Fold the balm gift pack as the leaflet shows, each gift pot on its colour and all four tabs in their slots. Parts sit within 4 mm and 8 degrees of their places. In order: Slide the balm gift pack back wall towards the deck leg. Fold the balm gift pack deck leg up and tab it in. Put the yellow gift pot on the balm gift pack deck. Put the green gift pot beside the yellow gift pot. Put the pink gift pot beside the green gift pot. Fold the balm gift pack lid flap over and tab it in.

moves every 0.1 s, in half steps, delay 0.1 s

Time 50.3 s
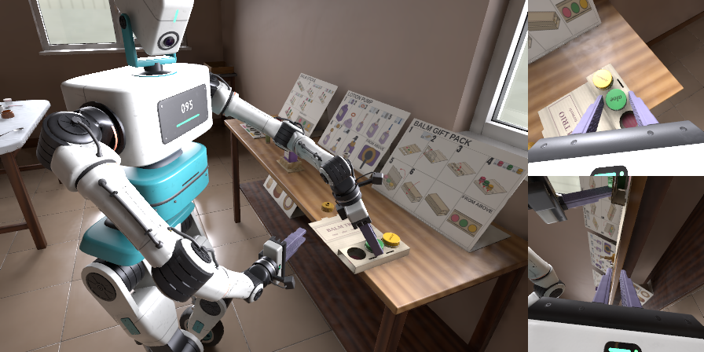C528 R534657456559500581500600501019e469601358 L582648432551586499497500400059e523594504

L500452500
L497422510
L494404524
L488406549500496500500
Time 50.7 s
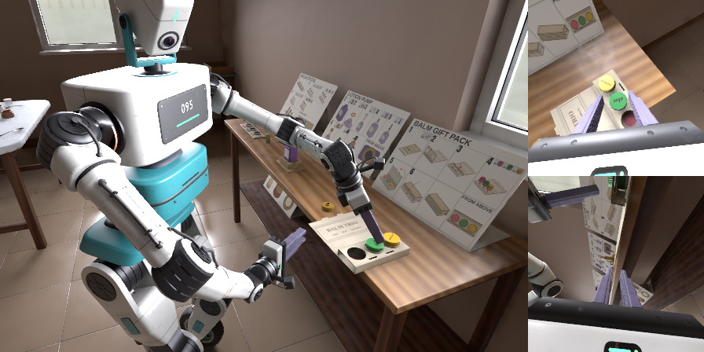C528 R534657456559500581500600501019e469601358 L582636434551586498497500400059e524591505

L478424582501486502500
L470452611501478502500e494484579
L465478627501474502500e481492596
L464496636501474502500
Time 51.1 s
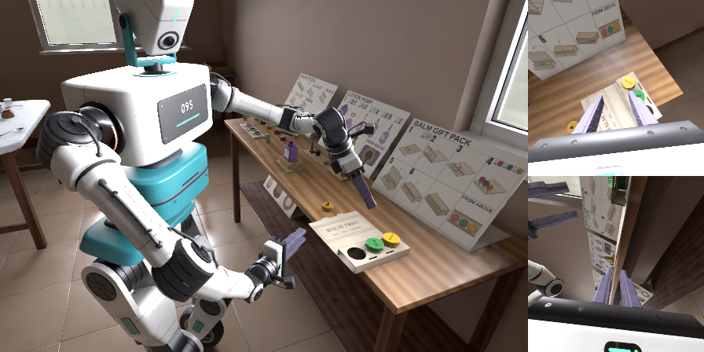C528 R534657456559500581500600501019e469601358 L577621453551586504508499400059e525586517

L464502636501476502500
L464502636501476502500
L462502637501476504500
L462502637501476504500
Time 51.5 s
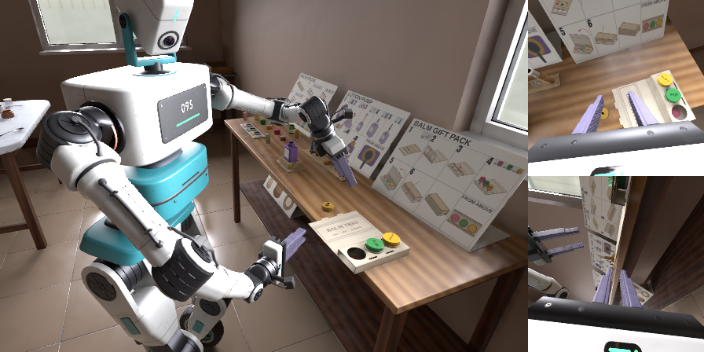C528 R534657456559500581500600501019e469601358 L569621483549586512526499403059e517585540

L462502637501476502500e427446605
L462502637501476502500e418426602
L463502634501476502500
L463502632501476502521
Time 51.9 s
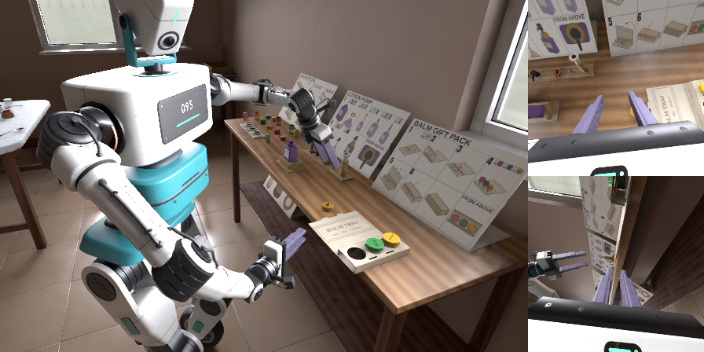C528 R534657456559500581500600501019e469601358 L561621513546587521543499410059e500573564

L463500632499476503500
L461498633499476503500
L461498635501478502500e409380512
L463500634501478502500e415404501
